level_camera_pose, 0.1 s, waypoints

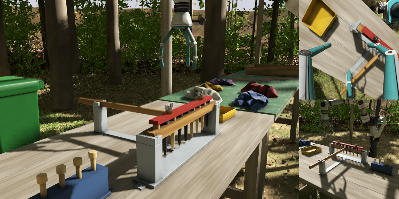R 126 93 1068, 0 100 -1, -48 0 -88, 136, tips 0 -74 200, 64 38 200, -64 38 200. Base. Camera 369, 0 21 98, 100 1 0
R532523517500600499452500412136t500500500i500500500m500500500 B500500500

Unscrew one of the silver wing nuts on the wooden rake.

R536527507500600500464500407104t500518500i486491500m515491500
